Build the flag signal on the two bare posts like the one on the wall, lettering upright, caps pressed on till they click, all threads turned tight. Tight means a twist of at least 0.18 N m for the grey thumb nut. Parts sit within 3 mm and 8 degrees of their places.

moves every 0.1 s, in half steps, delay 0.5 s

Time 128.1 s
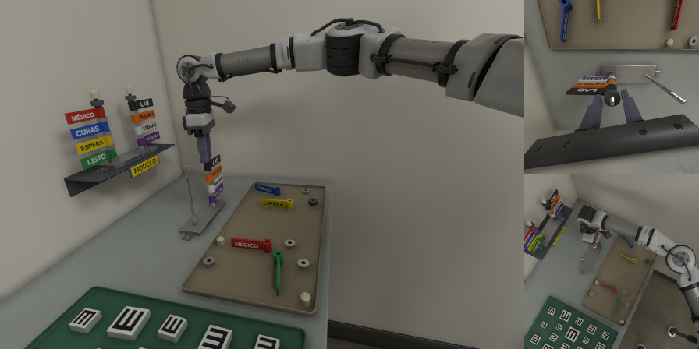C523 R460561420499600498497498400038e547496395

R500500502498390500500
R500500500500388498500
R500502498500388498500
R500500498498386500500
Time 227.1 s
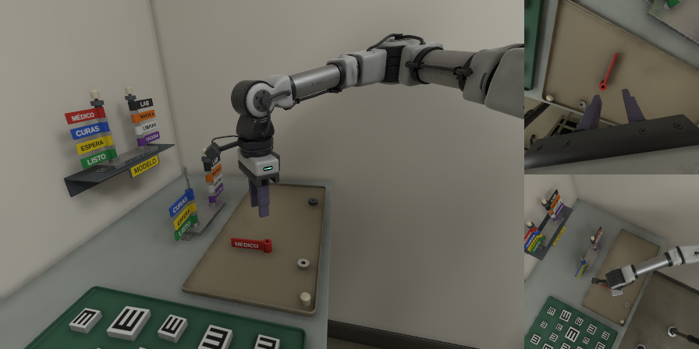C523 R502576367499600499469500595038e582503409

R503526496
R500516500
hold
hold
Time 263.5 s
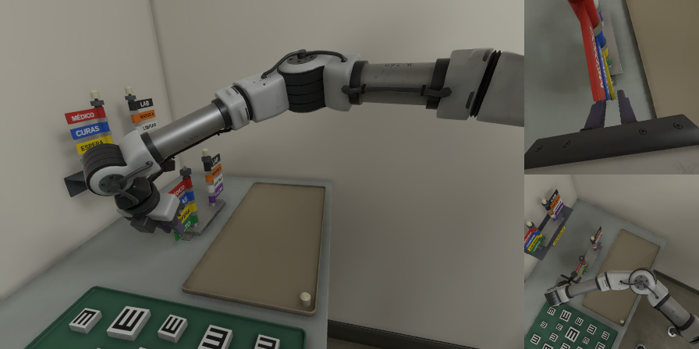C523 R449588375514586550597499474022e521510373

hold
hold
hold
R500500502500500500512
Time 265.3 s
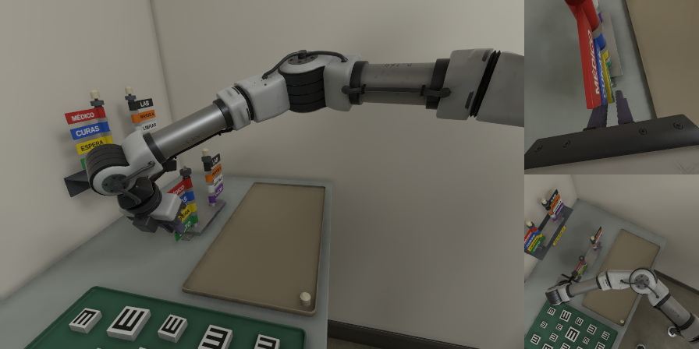C523 R449587374514586550597500475016e521510373

R498438498489400496500
R498442500489398494500
R500442500492398490500
R500442502494398489500
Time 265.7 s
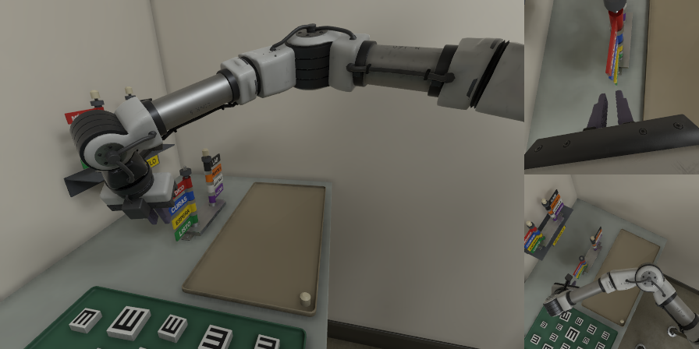C523 R446573365495588547599500512016e524500375

R500442502494398489500
R500444502497400487500
R500446502500400488500
R502452502502398488500
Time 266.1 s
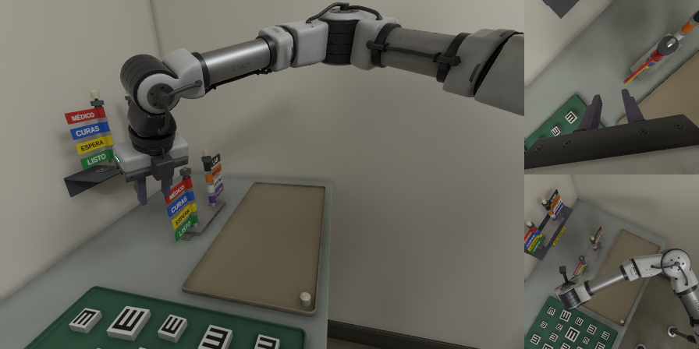C523 R446559364469592525564501577042e540491389

R502460509504396489500
R503470515506396489500
R506482522508398491500
R508496528510398492500
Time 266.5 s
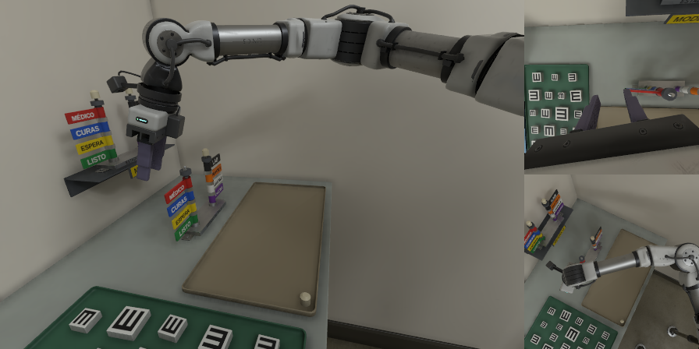C523 R446546364467594497495501600042e549492395

R511506537511398494500
R511518543513398497500
R513526548512398500500
R515528548512398502500
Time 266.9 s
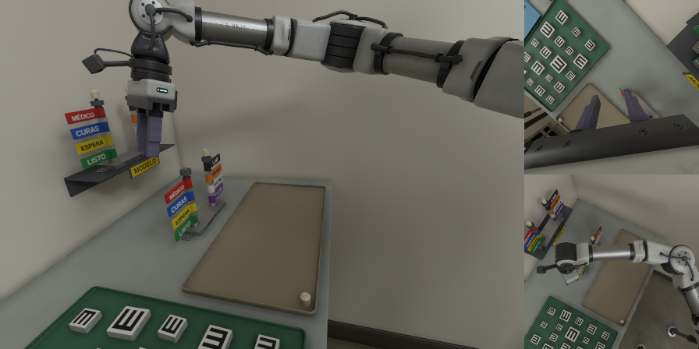C523 R446537367483597481427500569042e544495393

R514528550511398504500
R512528550511400506500
R512530550511400508500
R513540548509402508500
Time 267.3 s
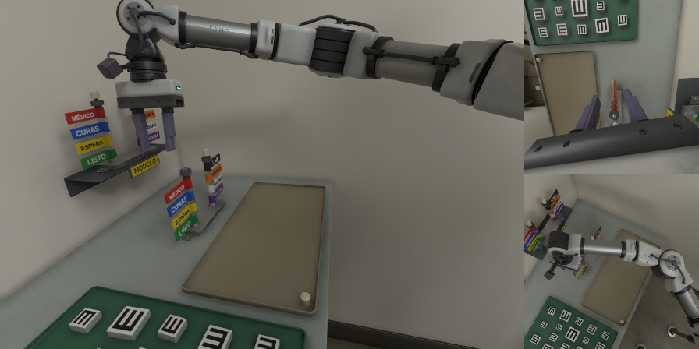C523 R448540375499599484400499500042e537497388

R512552541507412508500
R507552526503444507500
R504544511501476504500
R501530504
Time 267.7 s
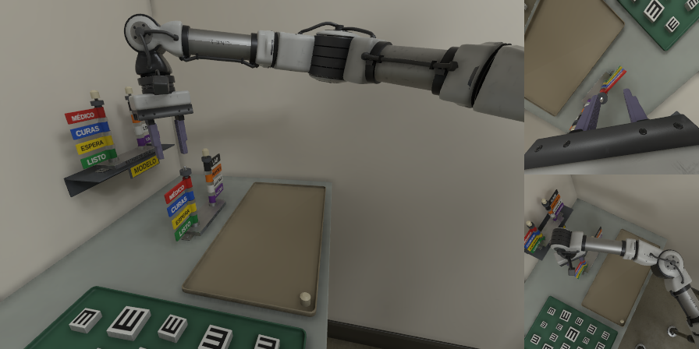C523 R451546385503600493427498431042e537500389

R500518500500500500460
R500508500500500500460
R500502500500500500460
R500498500500500500460
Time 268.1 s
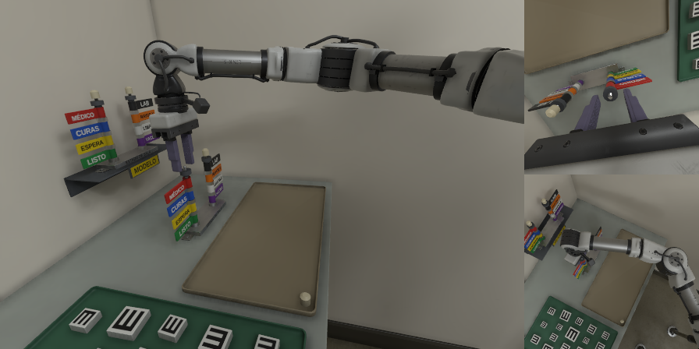C523 R453556393499600498472498404042e542505394

hold
hold
hold
hold
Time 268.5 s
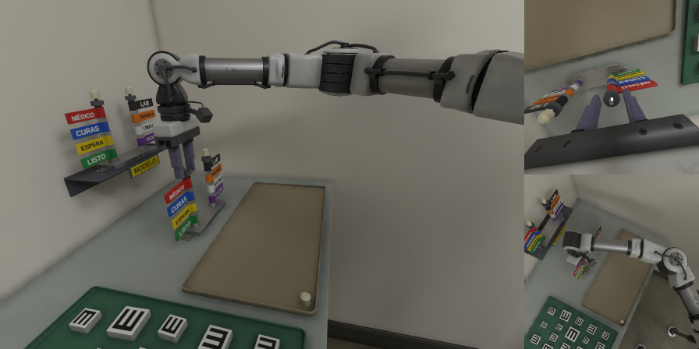C523 R453560393499600499473498404033e543507394

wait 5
R500498498
hold
R500500500
hold
R500500500500508500500
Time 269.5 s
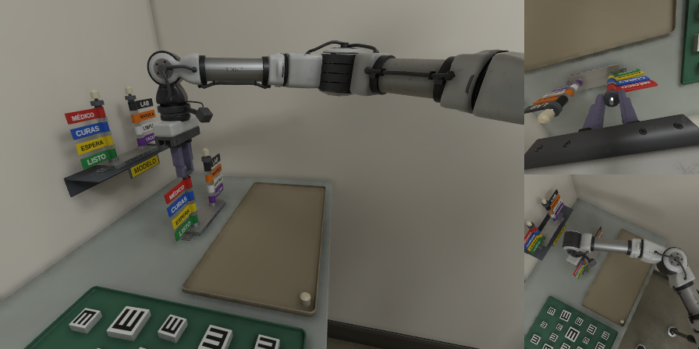C523 R453559393499600499473498404025e543507394

R500500500500546500500
R500500500500588500500
R500500500500606500500
R500500500502610502500
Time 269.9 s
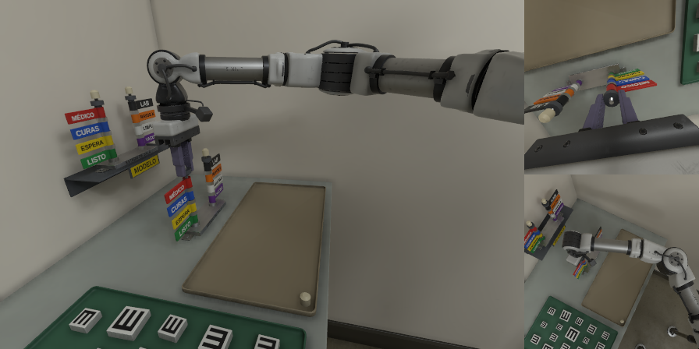C523 R453559393499600499473498404025e543507394

R500502502502610502500e502504502
R500500502502612502500
R500500500500612502500
R500500500502610502500
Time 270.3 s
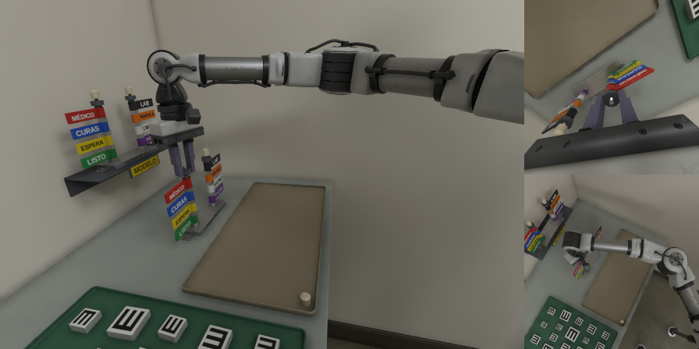C523 R453559393499600499435498424025e543506394

R500500500502610500500
R500500500500612500500
R500500500500612502500
R500500502502606502500
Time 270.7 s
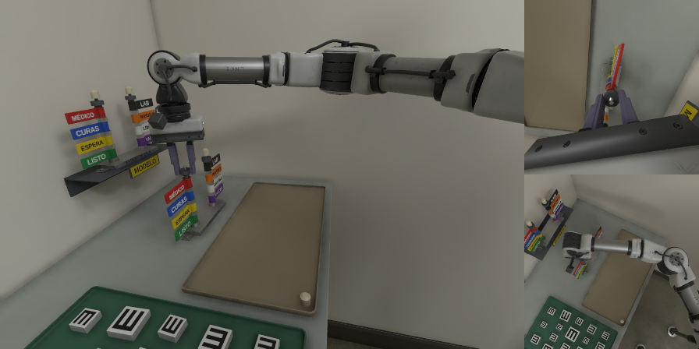C523 R453559393498600500400498497025e543506395

R500500502502586502500
R500500500502564500500
R500500502502542500500
R500500502500524500500
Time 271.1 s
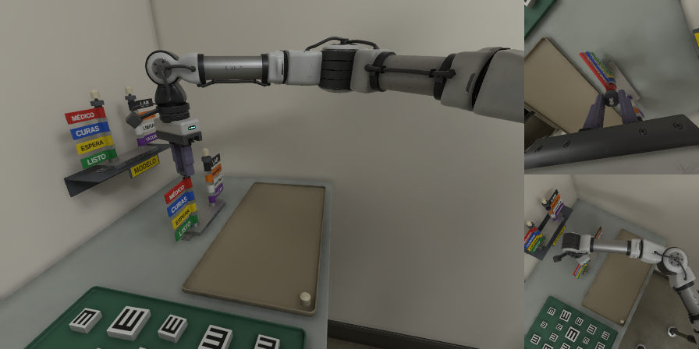C523 R453559393500600501430499572025e543505394

R500500502500512500500
hold
hold
hold
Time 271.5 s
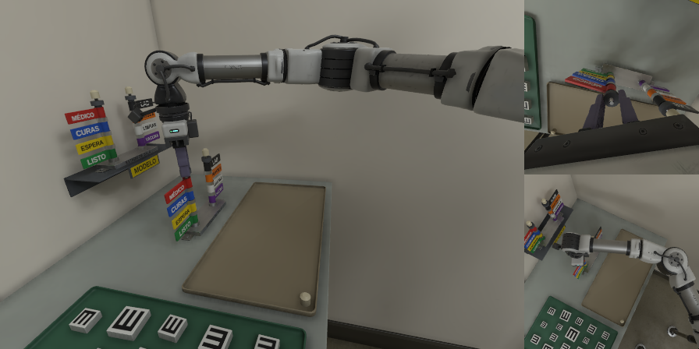C523 R453559393500600502481498598025e543504394

hold
hold
hold
R500500502500498500517
hold
hold
R500500502502500502500
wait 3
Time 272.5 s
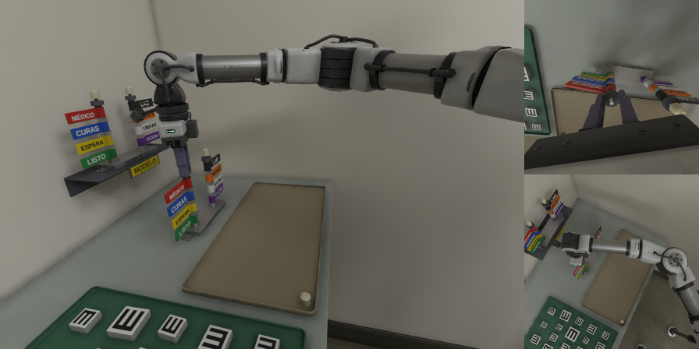C523 R453559393501600501489499599025e542504393

hold
hold
hold
R500502498
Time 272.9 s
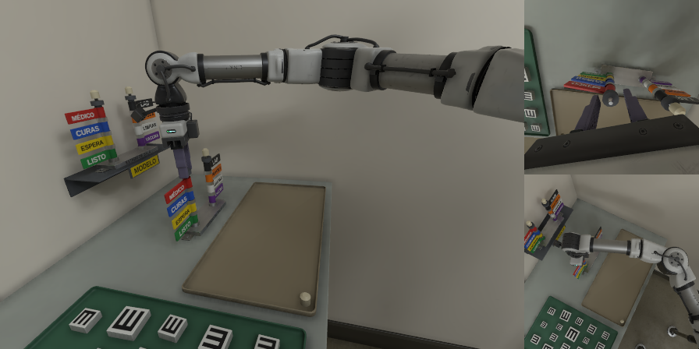C523 R453559393500600502490498599042e543504394

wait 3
R488488500496498499500
R477476495494490499500
R471470484496462499500
R472472476498432500481
R485486472500414500500
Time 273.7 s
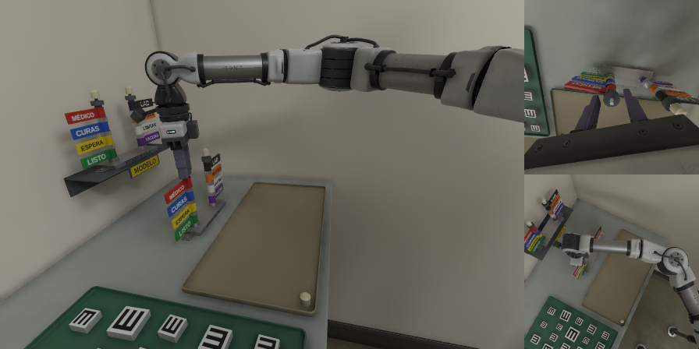C523 R453560393500600502489498599042e543504394

R502504472500406502500
R512524474500404502500
R515540475498408500500
R512562480498428500500
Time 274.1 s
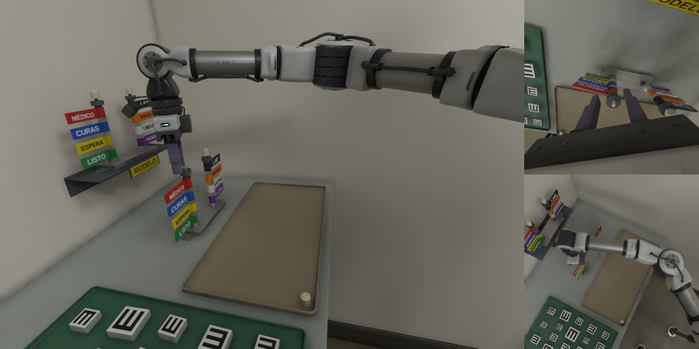C523 R449556392500600499477501597042e538503390

R507574487500452500500
R503566495500476500500
R503546496500492500500
R502526500
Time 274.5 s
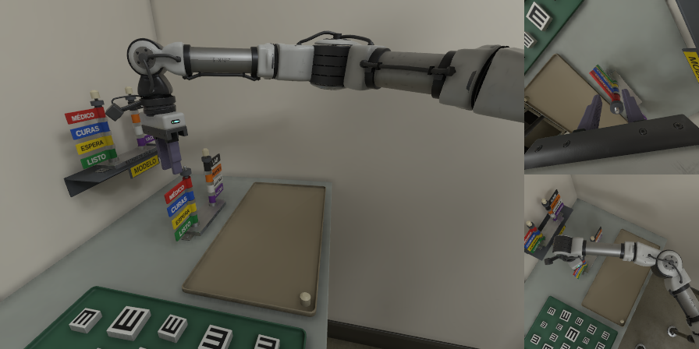C523 R449556386499600499421500561029e538504390

R500516500500500500477
hold
hold
R500500500
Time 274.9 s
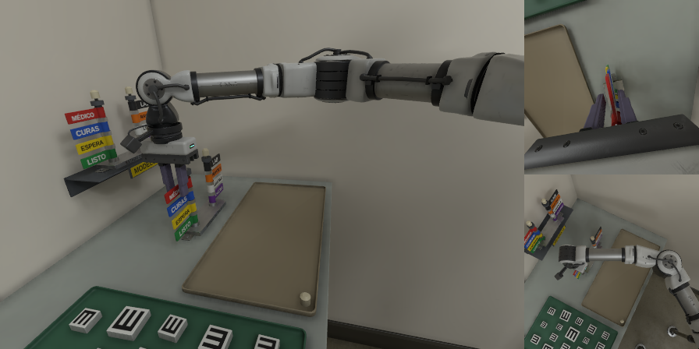C523 R450570382499600499404500526023e540511392

hold
hold
hold
hold
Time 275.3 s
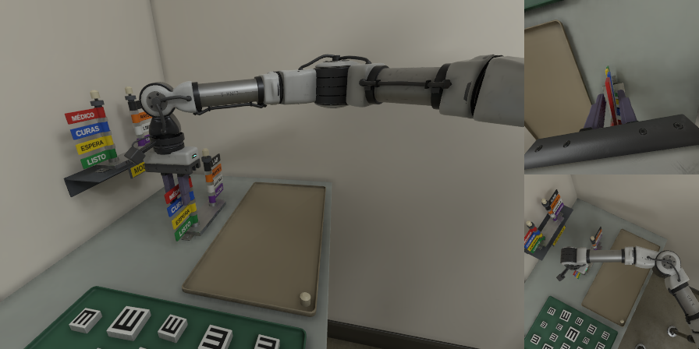C523 R451574382499600499403500526018e540513392

R500500500500500500512
hold
hold
hold
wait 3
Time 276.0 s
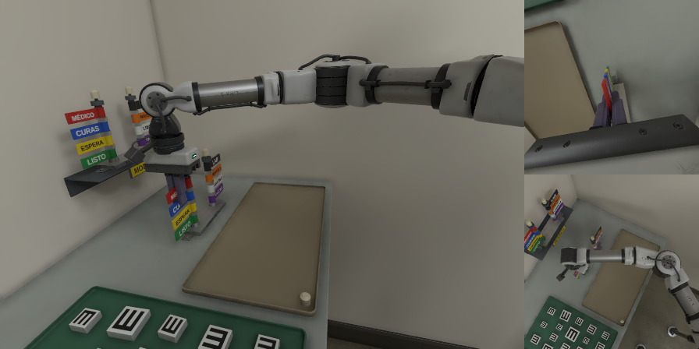C523 R451574382499600499403500526004e540513392

hold
R500484500
R500464500
R500438500
R500420502500498500500
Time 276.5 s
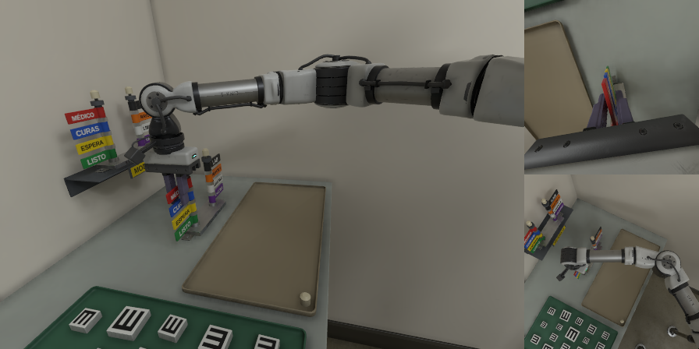C523 R451574382499600499403500526016e540513392

R503408507500486500500
R505408515500468500526
R508428530500440500500
R512454541498414500500
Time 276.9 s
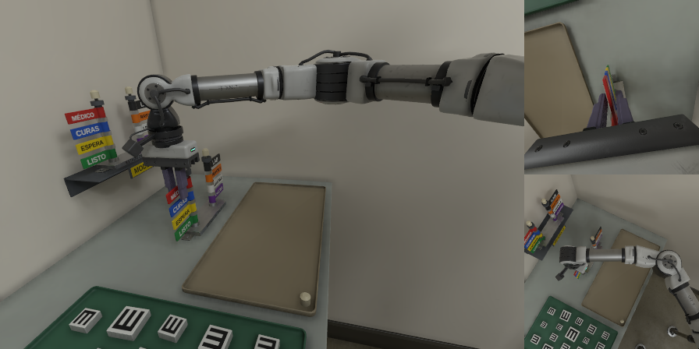C523 R451569382499600499403500526016e540511392

R512482541498402498500
R510504533500402498500
R505534517500412500500
R500558508500428500500
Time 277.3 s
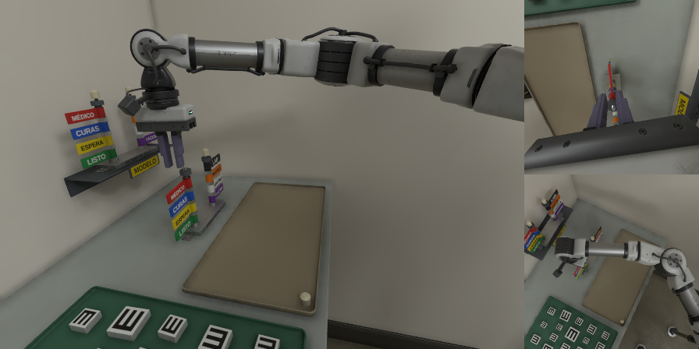C523 R451549385499600499400499508016e540502392

R500560502500456500500e505538507
R500546500
R500528500500496500500
R500516500500500500460
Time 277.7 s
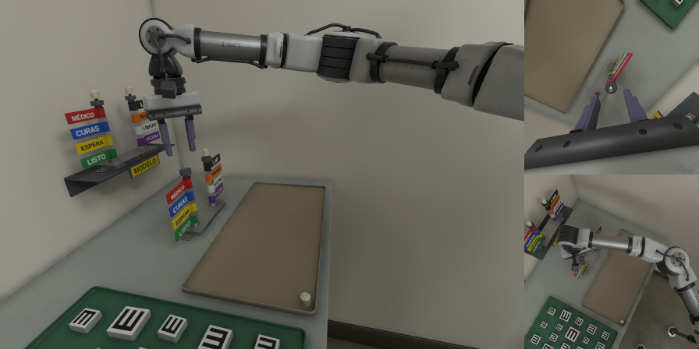C523 R453547393500600499419499442042e542500393

R500508500500500500460
R500502500502500500460
hold
hold
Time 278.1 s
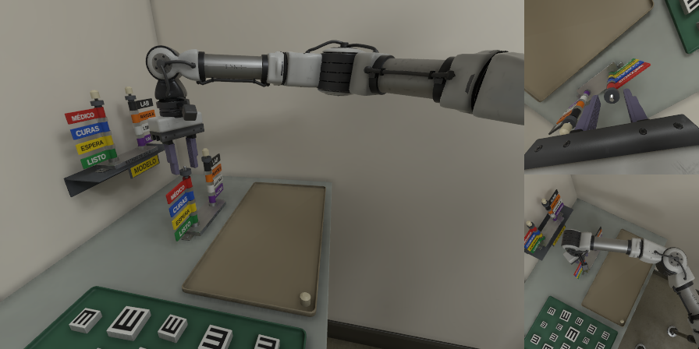C523 R453558393500600498437498422042e543507394

R500500500498500500470
hold
R500500500500500500500
hold
